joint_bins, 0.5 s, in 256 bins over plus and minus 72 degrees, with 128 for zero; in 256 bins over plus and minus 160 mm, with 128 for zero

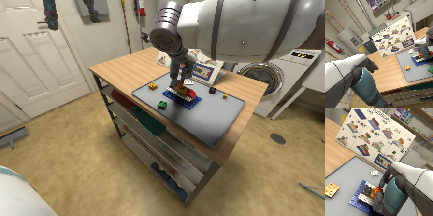R joints 143 8 -97 102 69 -94 110, 699 190 73, 1 2 -100, 96 -27 1, 8, tips 25 38 133, 27 77 134, 9 56 78. L joints 46 90 35 118 93 -96 28, 537 496 299, 0 0 -100, -100 0 0, 119, tips 21 14 152, 30 -130 154, 6 -130 154. Torso joints 268. Camera 254 40 361, 64 35 -69, 48 -88 0

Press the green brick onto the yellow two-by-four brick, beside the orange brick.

131 128 131 137 131 129 125 20 128 127 129 128 129 129 128 127 137 128 128 128 128 128 128 128 255 128 128 128 128 128 128 128 128 128 129
